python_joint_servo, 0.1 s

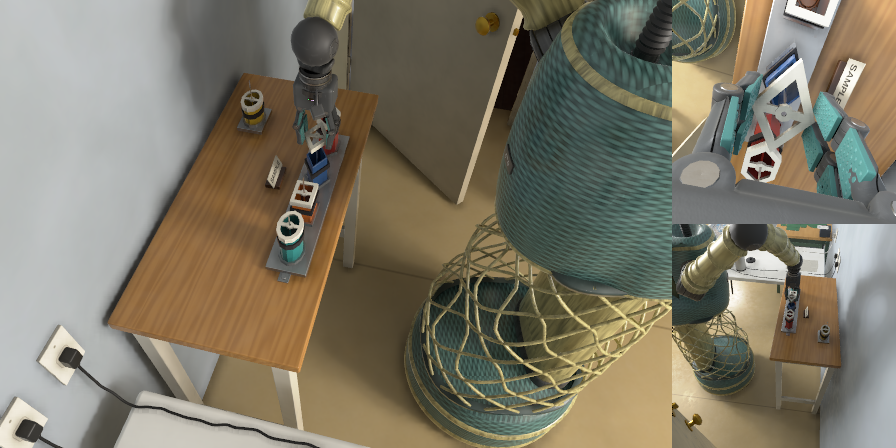R joints 142 28 34 126 -59 -50 -15, 582 -126 1000, 0 -1 -100, 98 -21 0, 51. Torso joints 629. Base. Camera 539 725 1811, 0 -60 -80, -100 -1 1
arm.servo_j([2.484, 0.480, 0.595, 2.191, -1.026, -0.864, -0.263])
arm.gripper.move(0.051)
torso.move(0.629)
base.move(0.000, 0.000, 0.000)

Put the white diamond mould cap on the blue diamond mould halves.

arm.servo_j([2.473, 0.472, 0.587, 2.193, -1.038, -0.847, -0.253])
arm.gripper.move(0.045)
